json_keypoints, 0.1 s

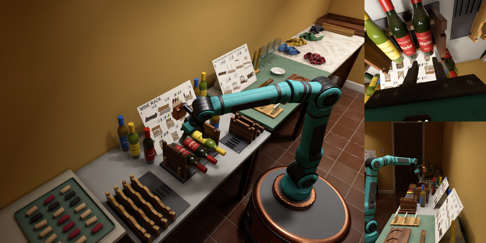R 479 565 236, 39 3 -92, -8 100 0, 36. Base. Camera -187 1205 1085, 57 -52 -64, -67 -75 1
{"arm": {"points": [432.7, 560.8, 346.5, 481.5, 537.3, 235.9, 477.0, 592.8, 236.1]}, "base": [0.0, 0.0, 0.000]}

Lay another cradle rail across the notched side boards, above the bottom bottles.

{"arm": {"points": [419.2, 647.3, 322.0, 465.0, 624.3, 209.9, 460.4, 679.9, 210.6]}, "base": [0.0, -0.1, 0.000]}
